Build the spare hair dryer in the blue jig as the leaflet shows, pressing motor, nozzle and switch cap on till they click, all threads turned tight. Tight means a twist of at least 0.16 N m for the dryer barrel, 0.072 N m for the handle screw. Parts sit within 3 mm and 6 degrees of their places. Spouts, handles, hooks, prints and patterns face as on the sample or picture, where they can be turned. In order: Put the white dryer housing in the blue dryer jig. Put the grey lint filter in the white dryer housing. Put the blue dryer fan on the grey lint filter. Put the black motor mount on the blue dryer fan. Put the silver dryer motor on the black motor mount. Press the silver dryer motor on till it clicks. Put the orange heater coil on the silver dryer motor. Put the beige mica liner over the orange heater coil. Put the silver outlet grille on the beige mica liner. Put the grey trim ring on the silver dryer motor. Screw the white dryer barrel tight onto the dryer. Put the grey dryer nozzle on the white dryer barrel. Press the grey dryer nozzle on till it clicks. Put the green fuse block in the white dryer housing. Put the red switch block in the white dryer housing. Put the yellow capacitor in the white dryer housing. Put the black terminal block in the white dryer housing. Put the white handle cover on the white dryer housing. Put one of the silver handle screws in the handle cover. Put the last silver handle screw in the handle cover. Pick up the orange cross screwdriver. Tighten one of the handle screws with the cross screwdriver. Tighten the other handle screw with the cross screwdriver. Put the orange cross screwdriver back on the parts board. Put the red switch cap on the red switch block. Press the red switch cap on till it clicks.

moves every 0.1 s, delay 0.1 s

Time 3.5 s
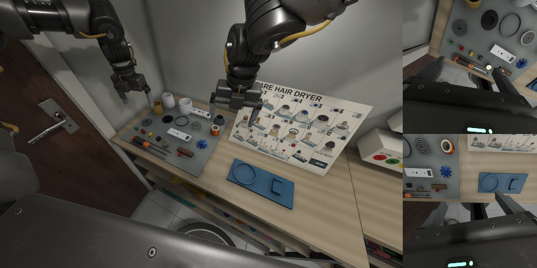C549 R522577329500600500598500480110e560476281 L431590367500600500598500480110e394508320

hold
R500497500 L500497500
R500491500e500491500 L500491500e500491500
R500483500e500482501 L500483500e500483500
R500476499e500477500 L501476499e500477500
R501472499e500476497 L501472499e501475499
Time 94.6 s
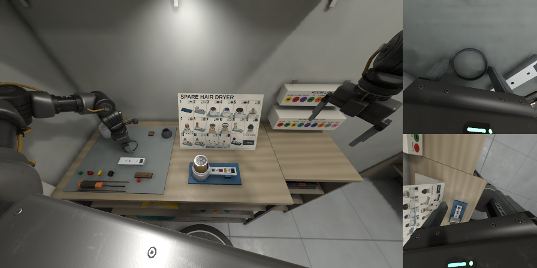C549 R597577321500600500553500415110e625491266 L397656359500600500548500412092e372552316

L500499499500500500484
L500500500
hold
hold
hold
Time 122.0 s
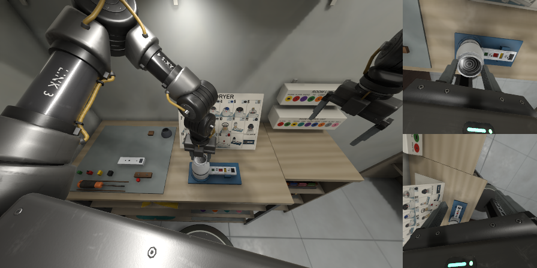C549 R597576321500600500553500415110e624491265 L497624322500600500599500488060e453512332

L500500500500498500500
L500500500500487500500
L501500500500474500500
L500499500500460500500
L500499500500450500500
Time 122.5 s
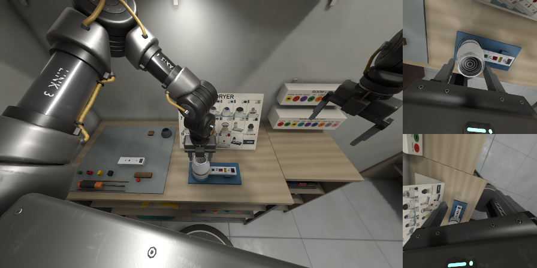C549 R597576321500600500553500415110e624491265 L497624322500600500600500506066e453513333

L499500500500445500500e497504502
L500500499500444500500
L500500499500443500500
L500500500500443500500e497504503
L500500500500443500500
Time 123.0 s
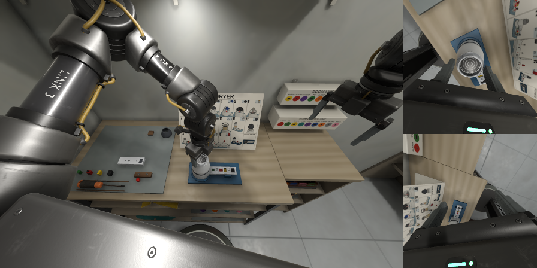C549 R597576321500600500553500415110e624491265 L497624322500600500552500586066e451515334

L499500500500444500500
L500500500500444500500e497505502
L500499500500443500500
L500500500500443500500
L500500499500443500500e498504502
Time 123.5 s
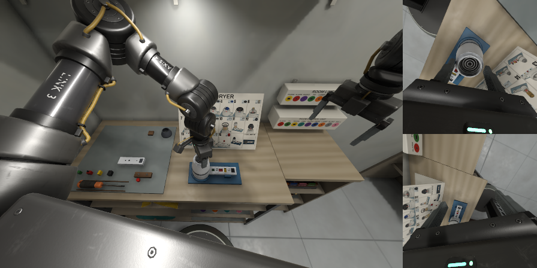C549 R597576321500600500553500415110e624491265 L497624322500600500453500589066e450518335

L500500500500444500500
L500500500500444500500
L500501500500443500500e498505502
L500500500500444500500
L500500499500454500500
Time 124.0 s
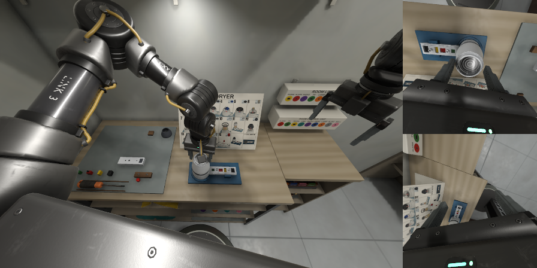C549 R597576321500600500553500415110e624491265 L497624322500600500400500506066e448520337

L500500499500466500500
L500500500500480500500
L500500500
hold
L500500500500501500476
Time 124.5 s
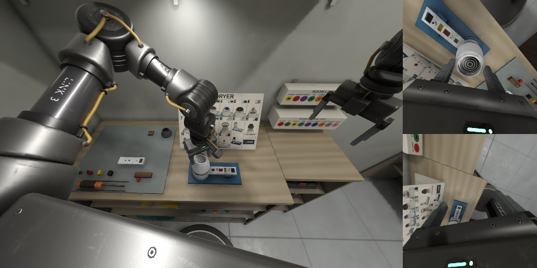C549 R597576321500600500553500415110e624491265 L497624322500600500411500454066e448522337

hold
hold
hold
hold
hold
L499500500500511500500
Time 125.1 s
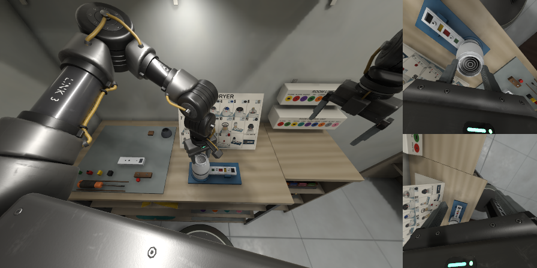C549 R597576321500600500553500415110e624491265 L497624322500600500411500455054e448522337

L499500500500524500500e502495498
L499500499500538500500
L499500499500547500500
L499500499500552500500
L499500500500553500500e504493497
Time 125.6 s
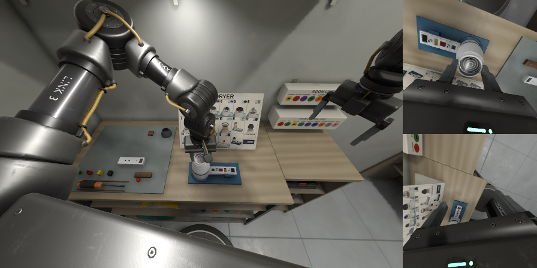C549 R597576321500600500553500415110e624491265 L497624322500600500400500503054e448521337

L499500500500554500500
L500500500500554500500
L500500499500553501500
L500500499500554500500
L499500500500553500500e503494497
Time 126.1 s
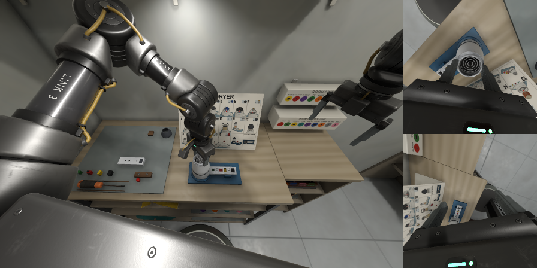C549 R597576321500600500553500415110e624491265 L498624322500600500445500584054e450518336

L499500500500553500500
L499500500500553500500
L499500500500552500500e502495498
L499500500500543500500
L499500500500533500500
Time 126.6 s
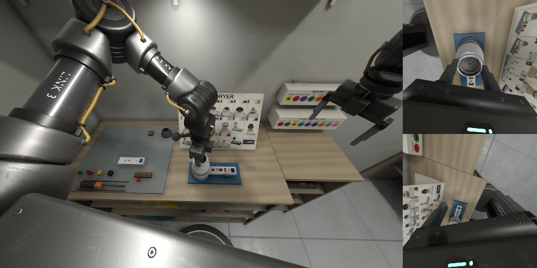C549 R597576321500600500553500415110e624491265 L497624322500600500537500593054e451516334

L500500500500524501500
L500500500500519501500
L499500500500518500500
L499500500500520500500e502496498
L499500500500521500500
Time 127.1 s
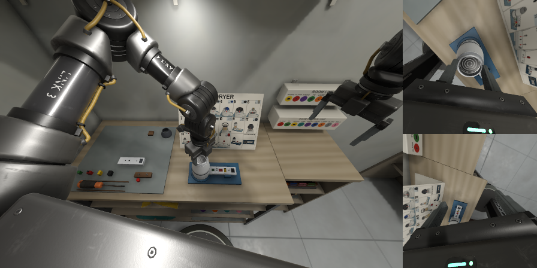C549 R597576321500600500553500415110e624491265 L497625322500600500574500567054e451515334

L499500500500521500500
L499500500500521501500
L500500500500521501500
L499500500500516501500
L499500500500511500500
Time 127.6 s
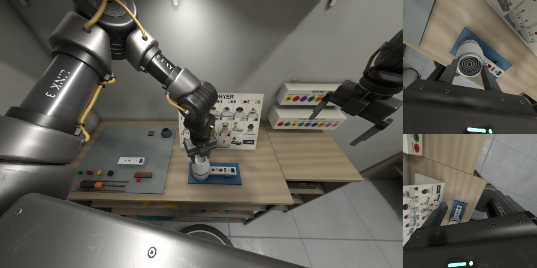C549 R597576321500600500553500415110e624491265 L497625322500600500594500535054e452514333

L500500500500497500500
hold
hold
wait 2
L499500500500499500510
L499500500500499500507
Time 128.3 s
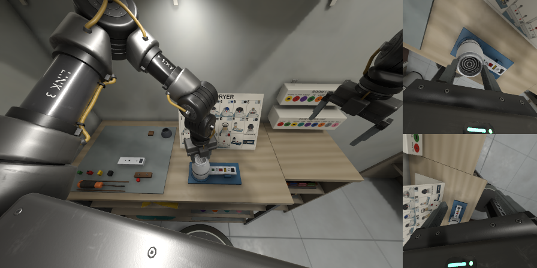C549 R597576321500600500553500415110e624491265 L498625322500600500595500532054e453514334

hold
hold
L500497500
L500490500
L498483501500498500500
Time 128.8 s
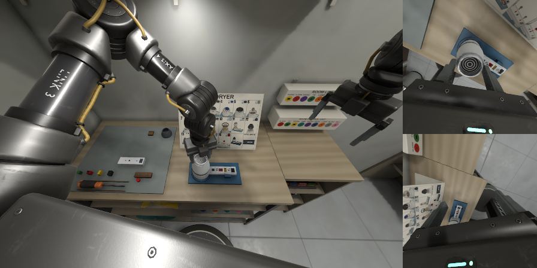C549 R597576321500600500553500415110e624491265 L497624322500600500594500533061e452514333

L491478506500493500500
L482478512500487500500
L476483516500483500500
L473489519500480500514
L472494520499480500500e469496499
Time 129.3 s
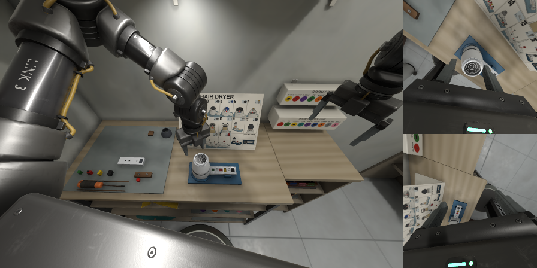C549 R597576321500600500553500415110e624491266 L490614327500600500586500551061e442507331

L472497520500480500500e469500500
L471499520500480500500e465510503
L471502520500480500500e465513503
L470504521500480500500e469512501
L471504521500480501500e472511500
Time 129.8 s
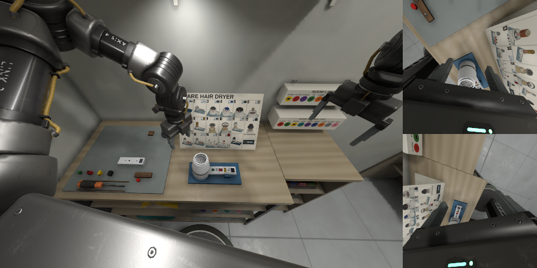C549 R597576321500600500553500415110e624491266 L475613337501600500562500578075e424509332

L472505521500480501500e470518502
L473506520500480500500
L473507520500480500500
L475508520500481500500
L477508520501480500500
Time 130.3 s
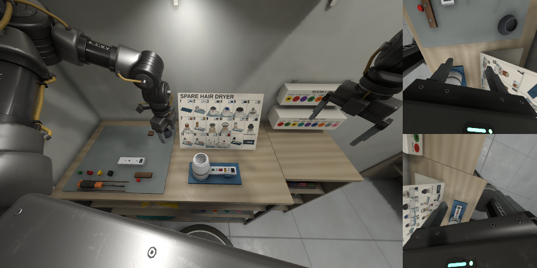C549 R597576321500600500553500415110e624491265 L460617348500600499530501595075e410517331

L479509519501480501500e483516500
L481510518500480501500e484519501
L484511517500480500500
L486511517500480500500
L489511517500481500500
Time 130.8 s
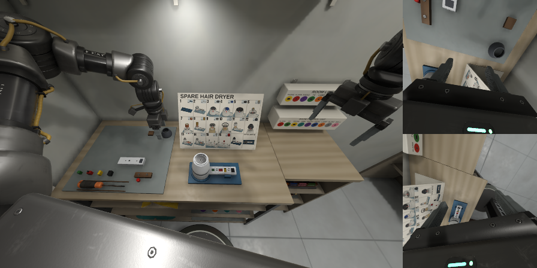C549 R597576321500600500553500415110e624491265 L450622357500600500494500600075e402525331

L491512517500481500500
L493513517501480500500
L495514517501480500500
L497515519500480500500
L498516522500481500500
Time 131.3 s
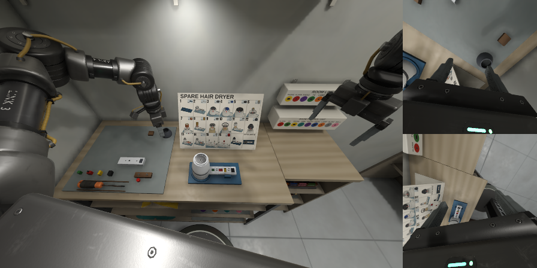C549 R597576321500600500553500415110e624491265 L446629366500600500459500591075e401531333

L499519525500481500500
L499524530501481500500
L499526529501484500500
L499524521500490501500
L499519511500495500500
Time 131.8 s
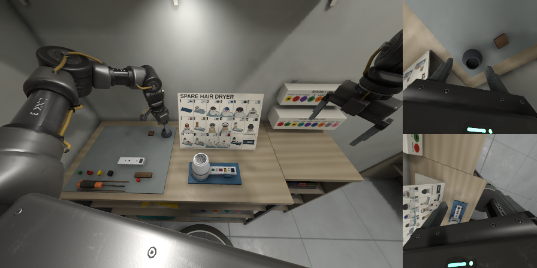C549 R597576321500600500553500415110e624491265 L445640380500600499432501573075e409541337

L500510504
L500503500501500500500
hold
hold
L500504501
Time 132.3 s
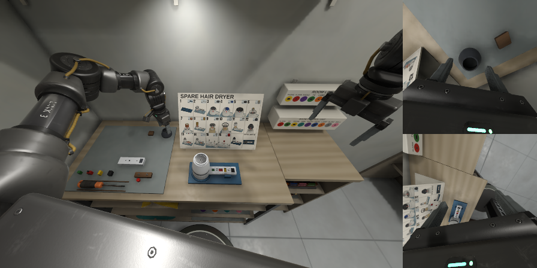C549 R597576321500600500553500415110e624491266 L445644382500600500430500572075e412545339

L501510502
L501518501
L500523500
L500521500
L500516500
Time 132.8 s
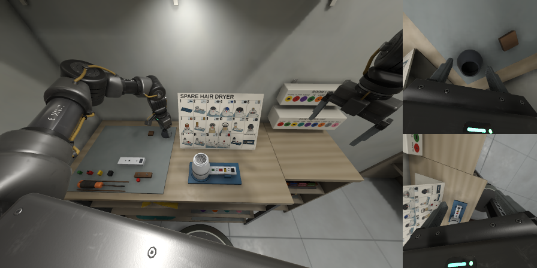C549 R597576321500600500553500415110e624491265 L445652382500600500430500572075e414550339

L500509500
L500504499
hold
L500500500
hold
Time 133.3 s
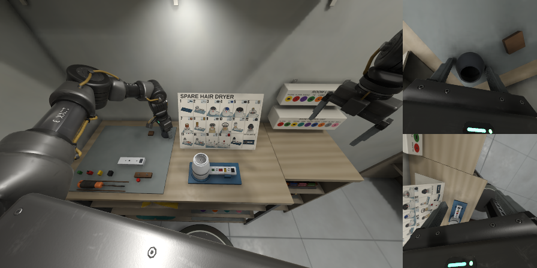C549 R597576321500600500553500415110e624491266 L445655382500600500430500572075e415553339

L500500500500501500483
hold
hold
L500500500
hold
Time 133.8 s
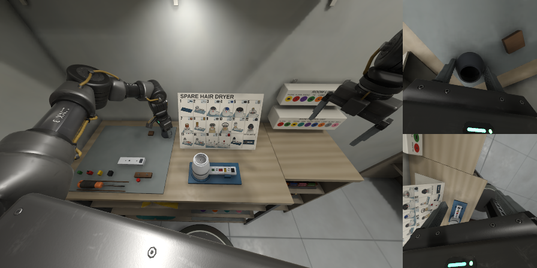C549 R597576321500600500553500415110e624491266 L445655382500600500431500572063e415553339

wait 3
L500492499
L501482496
L503469485
L505463472e479469493
L508460462
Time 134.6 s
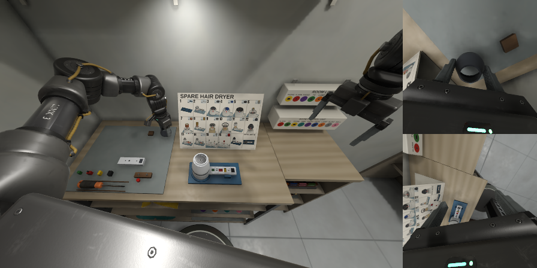C549 R597576321500600500553500415110e624491265 L446647378500600500431500572063e411548338

L512462457
L519464457
L525468459
L531470461
L536472463
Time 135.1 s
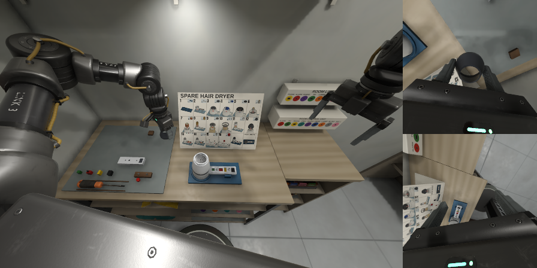C549 R597575321500600500553500415110e624491265 L455628358500600501431500572063e404534335

L540474463
L542476463e532482505
L542480464e537482504
L543482464
L544488463
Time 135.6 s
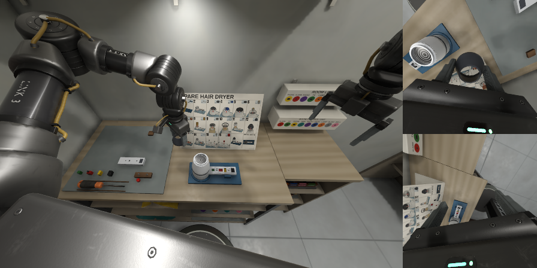C549 R597576321500600500553500415110e624491266 L476616339500600500431500572063e418525337

L544493464
L540504467
L533513472
L520518483
L509518492
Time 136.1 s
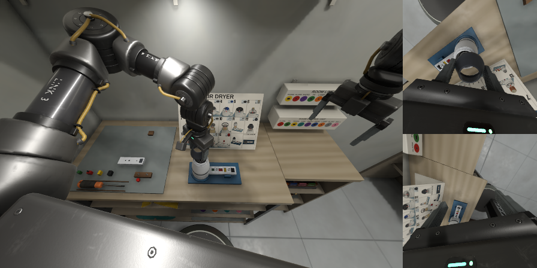C549 R597576321500600500553500415110e624491266 L496617323500600500431500572063e440524338

L502511499
L499504500
hold
L500500499
hold
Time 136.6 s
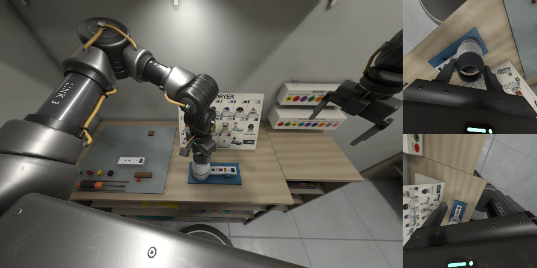C549 R597576321500600500553500415110e624491265 L498620322500600500431500572063e444528339

hold
hold
L500500500
L500502500
L501504500
L501505500e503500500
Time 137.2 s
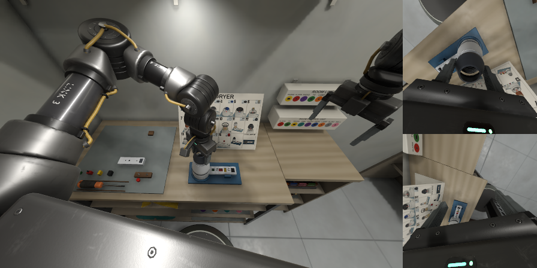C549 R597576321500600500553500415110e624491266 L498621322500600500431500572063e444528339

L500505500
L500503500
hold
L500500500
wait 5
L500500500500500500510
L500500500500500500506
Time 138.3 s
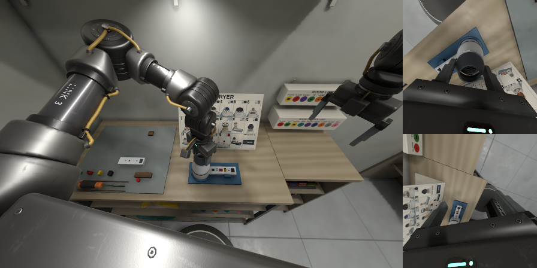C549 R597576321500600500553500415110e624491266 L498623322500600500431500572063e445529339

hold
hold
L499499500
L499495500
L500490500
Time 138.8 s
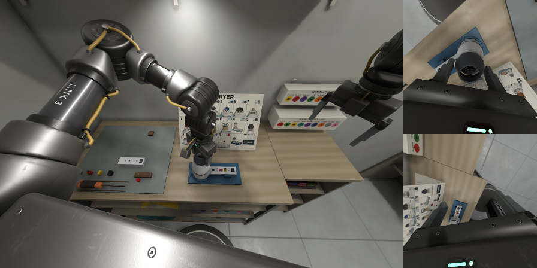C549 R597576321500600500553500415110e624491266 L498623322500600500431500572069e445529339

L500484499
L500480499
L500483499
L500488500
hold
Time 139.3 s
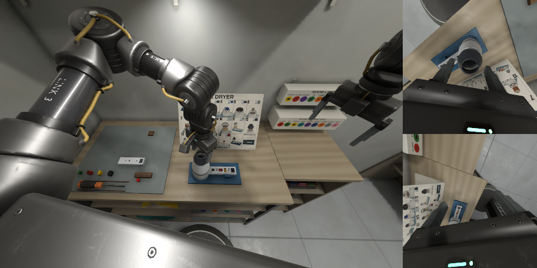C549 R597576321500600500553500415110e624491266 L498615322500600500431500572069e444523338

hold
L500500500500500500461
hold
hold
hold
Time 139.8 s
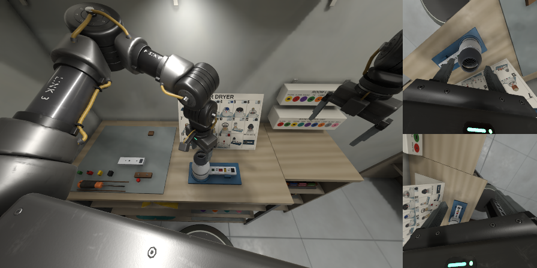C549 R597576321500600500553500415110e624491265 L498614322500600500431500572062e443522337

hold
hold
hold
L500503500
L500507500
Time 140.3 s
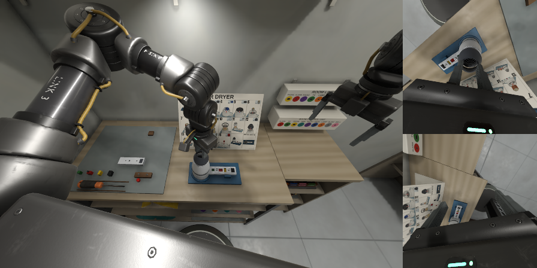C549 R597576321500600500553500415110e624491266 L498614322500600500431500572030e443522337

L500509500
L500512499
L500514499
L500516500
L501513500
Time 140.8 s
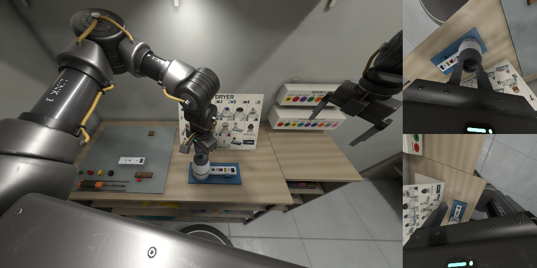C549 R597576321500600500553500415110e625491266 L498616322500600501431500572030e444524339

hold
hold
hold
L501506500
L500498500
L497487501
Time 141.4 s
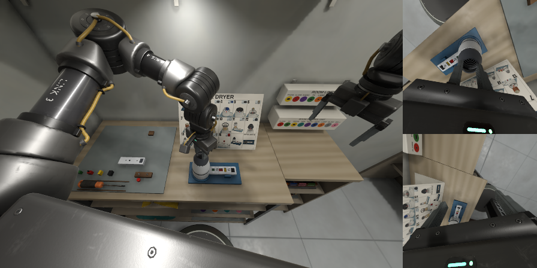C549 R597576321500600500553500415110e625491266 L498616322500600500431500572030e444524338

L490475502e486475493
L476471503500502500500e473465489
L463476505500503500500e461471489
L454488508500503500500e452486492
L451500510500504500500
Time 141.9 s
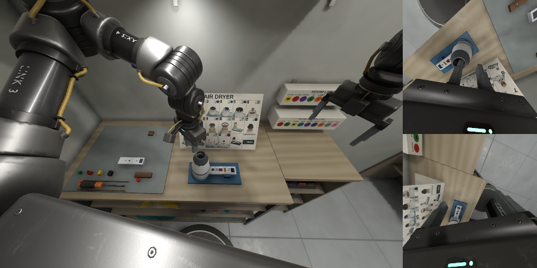C549 R597576321500600500553500415110e624491266 L486605324500600500433500574030e433513335

L452514511500505500500
L457524511500506500500
L464532510500508501500
L471534510500509501500
L482529507500506500500
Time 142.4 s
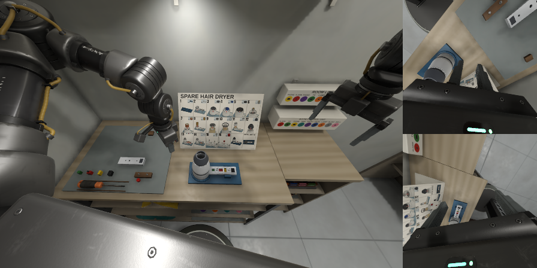C549 R597576321500600500553500415110e625491266 L464615329500600500442500582030e410520333

L492521504
L498510501
hold
L501500499
hold
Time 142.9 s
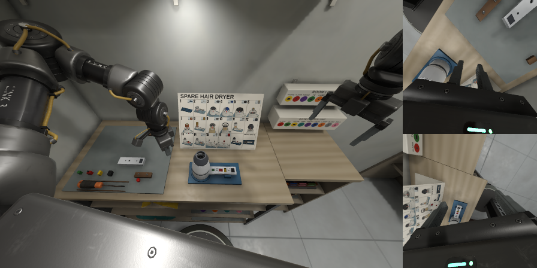C549 R597576321500600500553500415110e624491265 L461623330500600500445500583030e406528334

B500500501
B497500508
B493500522
R499499499 L499499499 B488500539
R497498499 Le501495499 B483499553
